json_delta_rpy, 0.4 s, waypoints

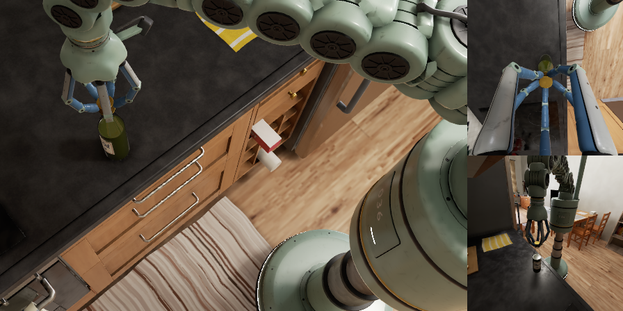R 632 -165 211, 1 0 -100, 29 96 0, 23, tips 0 -15 190, 16 -5 191, 11 15 191, -11 15 190, -16 -5 191. Camera 461 275 1045, -7 -39 -92, -99 -5 10

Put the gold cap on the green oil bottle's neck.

{"arm": {"position": {"x": -2.1, "y": 1.0, "z": -7.3}, "rotation": {"roll": -0.2, "pitch": 0.6, "yaw": -50.3}, "grip": 0.22, "thumb": {"thumb_x": 0.0, "thumb_y": 32.9, "thumb_z": -16.0}, "index": {"index_x": -46.9, "index_y": 18.0, "index_z": -28.8}, "middle": {"middle_x": -28.9, "middle_y": -40.9, "middle_z": -28.7}, "ring": {"ring_x": 31.0, "ring_y": -38.0, "ring_z": -28.0}, "little": {"little_x": 45.0, "little_y": 16.0, "little_z": -26.0}}}
